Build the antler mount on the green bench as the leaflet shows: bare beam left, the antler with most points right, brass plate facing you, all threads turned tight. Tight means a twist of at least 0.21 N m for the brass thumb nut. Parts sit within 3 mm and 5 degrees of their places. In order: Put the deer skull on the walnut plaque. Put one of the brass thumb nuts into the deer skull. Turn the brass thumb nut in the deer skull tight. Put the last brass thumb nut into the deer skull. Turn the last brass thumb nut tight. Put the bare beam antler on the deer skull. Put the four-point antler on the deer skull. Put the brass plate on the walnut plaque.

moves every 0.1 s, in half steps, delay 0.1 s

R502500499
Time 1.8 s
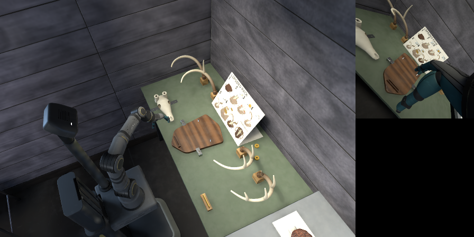C552 R450799471500600500588500547080t513490603i518589604m503590605e407747381

R502494499
R502482499e500484500
R502464499e500466500
R502446499e500450500
R502434499e500442500
R502432499e500440500
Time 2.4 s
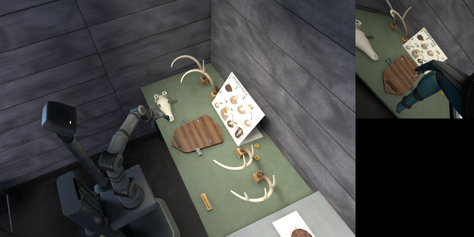C552 R450795471500600500588500547080t513490603i518589604m503590605e407743381

R500434500e500440500
R501438498e500440500
R502440499e500440500
R502440499e500440500
R502446499e500440500
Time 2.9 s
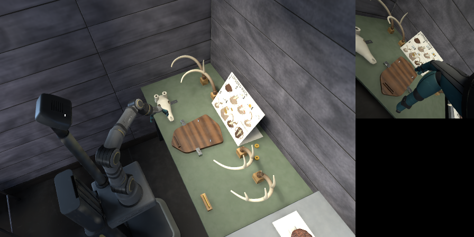C552 R450783471500600500588500547080t513490603i518589604m503590605e407732381

R502460501e499448502
hold
hold
R502496499
hold
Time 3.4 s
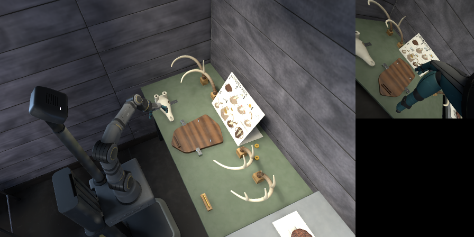C552 R450776471500600500588500547080t513490603i518589604m503590605e407723381

hold
Rt500499500i500501500
Rt500495498i500506497m500503498
Rt500488493i500514492m500510494
Rt499484489i500518488m500516490
Rt499484488i500518487m500515490
Rm500513490
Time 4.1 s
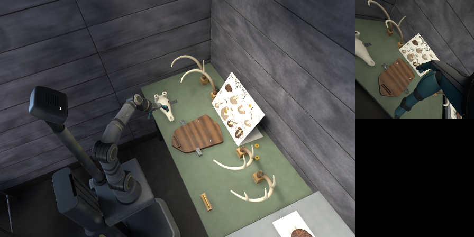C552 R450775471500600500588500547080t512477596i518602598m503601598e407723381

Rm500507494
Rt501498498
hold
B501502500
B504510498
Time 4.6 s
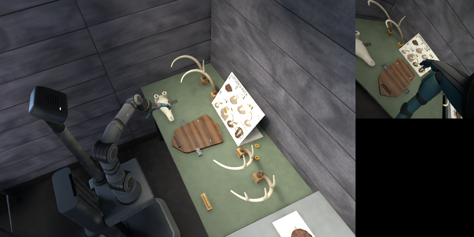C552 R450775471500600500588500547080t512469589i518610590m503610591e407723381

B508521496
B513534493
B517545491
B520554489
B523559488
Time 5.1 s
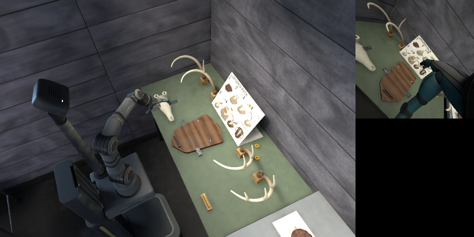C552 R450775483500600500589500545080t513469589i518610590m503610591e405723394

B525563487
B525565487
B524564487
B523559488
B521552490
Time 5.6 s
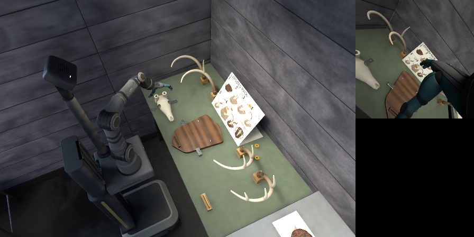C552 R452775514500600500591500541080t513469589i518610590m503610591e403723427

B517544492
B512534493
B508521495
B503509498
hold
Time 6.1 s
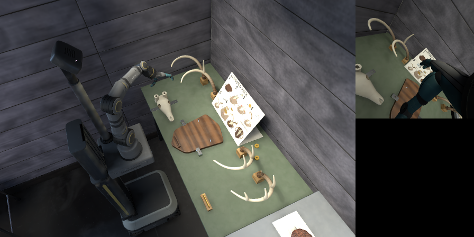C552 R453775534500600500592500539080t513469589i518610590m503610591e402723448

hold
hold
hold
hold
hold
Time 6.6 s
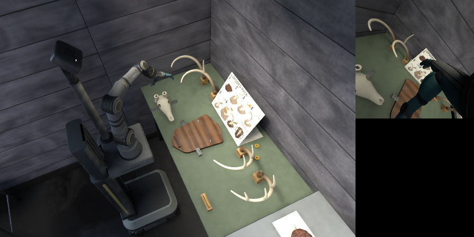C552 R453775534500600500592500539080t513469589i518610590m503610591e402723448

R494534521
R485568544
R475602562
R470614567
R466618566
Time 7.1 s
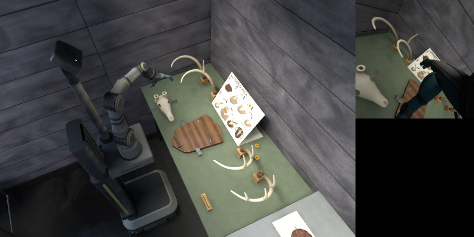C552 R451785540500600499592500538080t513469589i518610590m503610591e403724453

R466618566
R465618568
R467620569
R468620567
R470622565
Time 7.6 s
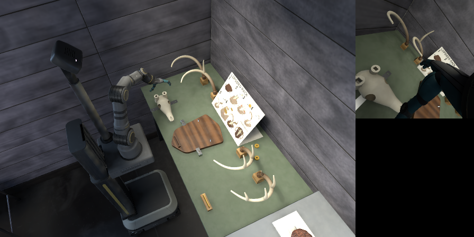C552 R444808554500600499592500538080t513469589i518610590m503610591e406728469

R471624559
R475628552502498500500
R482632539
R488628526
R495596513502500500500
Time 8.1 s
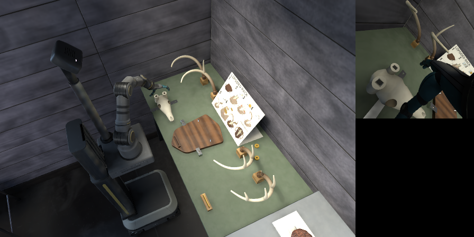C552 R439832565500600499592500539080t513469589i518610590m503610591e407739487

hold
R500522500
hold
hold
hold
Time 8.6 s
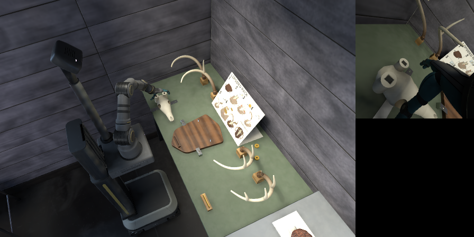C552 R438842566500600500592500539080t513469589i518610590m503610591e406745493

hold
hold
R502498498
hold
R505496497
hold
R502498498
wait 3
R506544501
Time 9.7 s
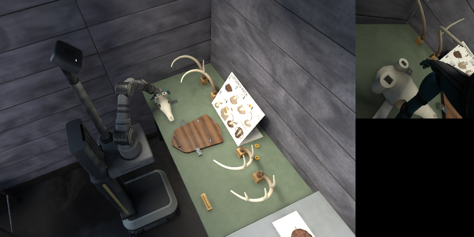C552 R439842566500600500592500539080t513469589i518610590m503610591e406745493

R509584504
R509608504
R508600502
R504582499
R502564498
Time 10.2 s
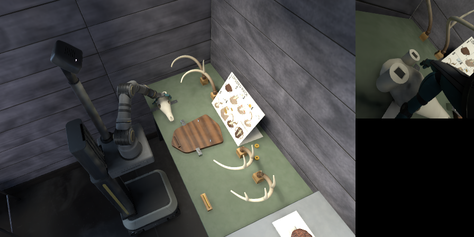C552 R440858566500600500592500539080t513469589i518610590m503610591e405755501

R502544498
hold
hold
R500502498
hold
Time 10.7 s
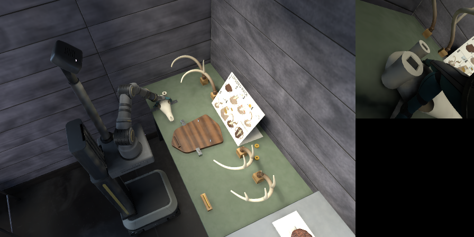C552 R440864566500600500592500539080t513469589i518610590m503610591e404758503

hold
Rt500504504i500494505m500495504
hold
Rt500504504i500493505m500495504
Rt500503502i500498501m500496504
Rm500496504
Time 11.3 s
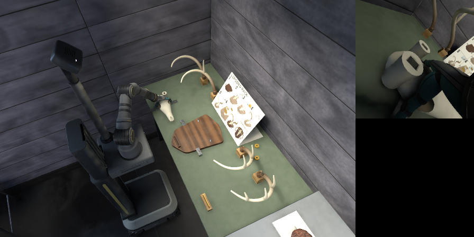C552 R440864566500600500592500539080t513473593i518605594m503605595e404758503

Rm500495504
Rt500499499
Rt500508505i500491505m500495501
Rt500522510i499482507m500491501
Rt501534512i499476508m500487502
Rm500487503
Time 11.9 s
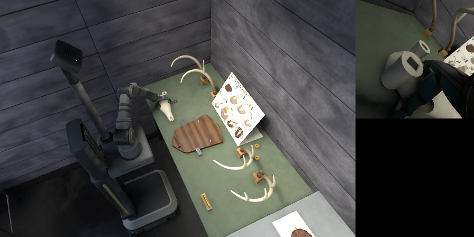C552 R440864567500600500592500539080t513478597i518601596m503601598e404758503

Rt501530508i499478507m500485504
Ri499477507m500484504
hold
Rm500484503
hold
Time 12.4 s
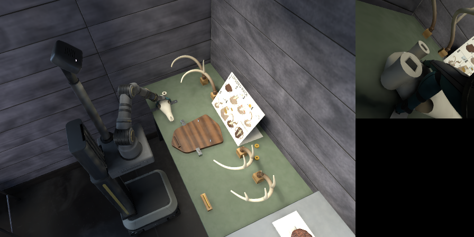C552 R440864567499600500592500539080t513488601i518598597m504599599e405758503

hold
R498492498
R498478498i499477506m499484503
R498460498
R500442498
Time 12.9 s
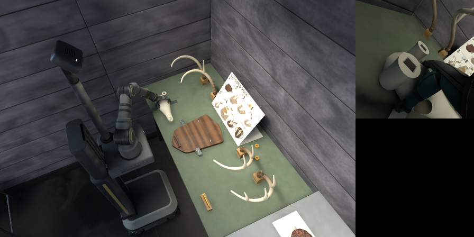C552 R440863566499600500592501539080t515489602i518596599m503597600e405758502

R502426498
R503420496t498528504i499479505m500483504
R502434498t497531503
R502456498t497532502i500479505m501483504
Rt497534502i500478504m501483502
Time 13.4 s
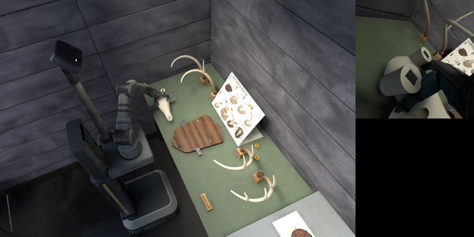C552 R440850566500600501592500539080t514488602i518589602m503591603e405750497

hold
hold
hold
R520472482498516500500
R539448461496530499500
R560428439496544499500
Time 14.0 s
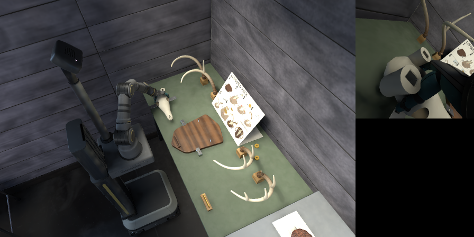C552 R440849566500600500593500538080t514488603i519589603m504592604e406749496

R571426425494550499500
R577434414494552499500
R585444407494552499500
R588456400496552499500m500480502
R593466395496552499500
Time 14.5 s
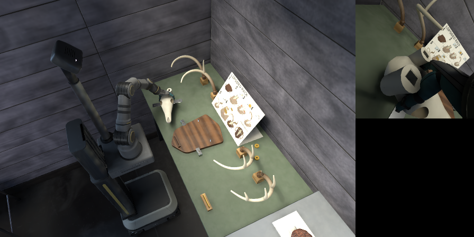C552 R454835551500600498600500504080t514489603i519591602m504593603e410740488

R593476395498552500500
R595484395498552500500
R593494395498552500500
R593498397498552500500
R592504399500552502500
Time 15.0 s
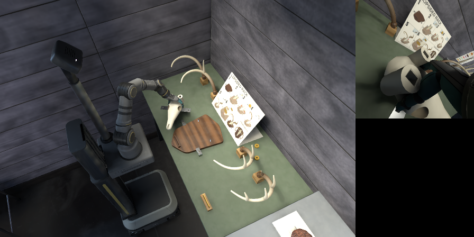C552 R470832533499600497596500474080t514490603i519591602m504593604e414738484

R590508402500552502500
R589514406499552504500
R588518410499550504500
R587522416499550504500
R584524419499550504500
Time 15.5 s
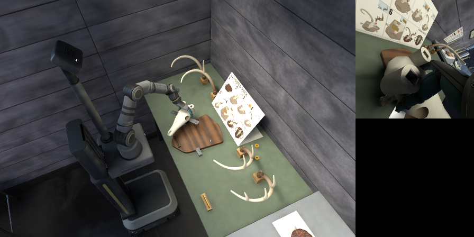C552 R489835513496600498580502440080t514490603i519591602m504593604e424742484

R580528429501552506500
R578532437501552506500
R574536448501552506500t497531501m500479502
R570538457499548506500
R566542469499540506500
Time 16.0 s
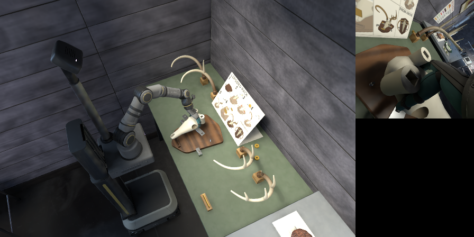C552 R504841501492600500554504416080t514490603i519591602m504593604e437753486

R559542480499530504500
R543532489502518502500
hold
hold
hold
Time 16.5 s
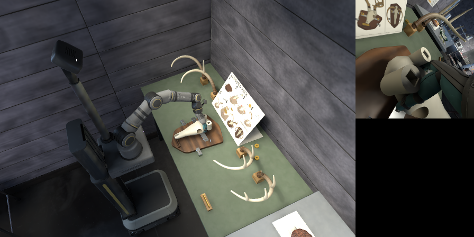C552 R513848498489599501540505408080t514490603i519591602m504593604e444763486

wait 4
R498496498
hold
Rt496530502m500478502
hold
hold
R512498500
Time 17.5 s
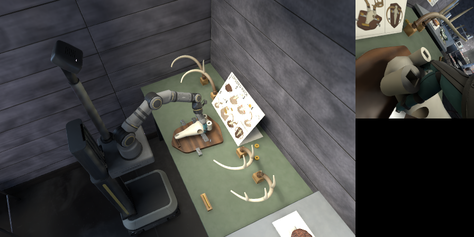C552 R514848498490599502540506408080t513489603i519591602m504593604e445763486

R526498501502500502500
R538498502
R540498502
R533500501502500502500
R524502501502500502500
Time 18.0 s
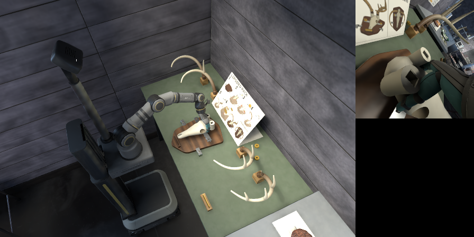C552 R519848499489599502539507408080t513489603i519591602m504593604e448770485

R515502499t497529502
R508500500
hold
hold
hold
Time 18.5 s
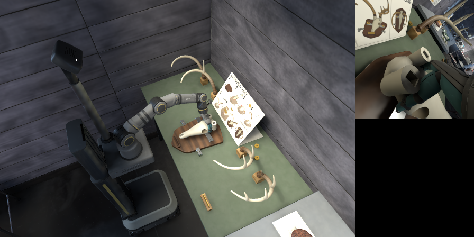C552 R521849499488599503539507408080t513489603i519591602m504593604e450772485

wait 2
R500498498t498529502m499477502
R500502498
R500506498
R500508498
R500510498
R500510498
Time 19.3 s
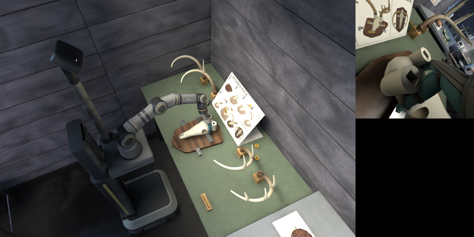C552 R521851499488599503539507408080t513489603i519591602m504593604e450773485

R500512498
R498510500
R498510500
R498510500
R500510498
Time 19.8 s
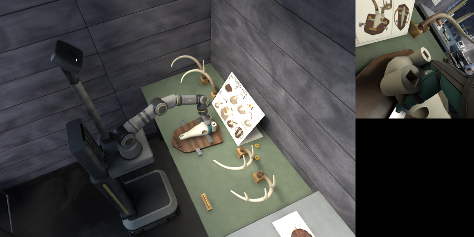C552 R521854499488599503539507408080t513489603i519591602m504593604e450775485

R500510498
R500510498
hold
R500502498
hold
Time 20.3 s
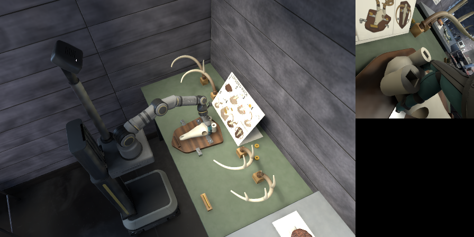C552 R521856499488599503539507408080t514489603i518591602m504593604e451777485

hold
R498502498t499523503i499482504m500483502
Rt499507502i500494502m500494501
Rt500499500i500501500m500501500
Rt500499500i500501499m500501499
Rt499500500i500502499m500502499
Rt499500500i500502498m500502498
R500500498t500498499i500506496m500505497
Rt499490494i500514490m500510492
Rt500483487i499514490m500512490
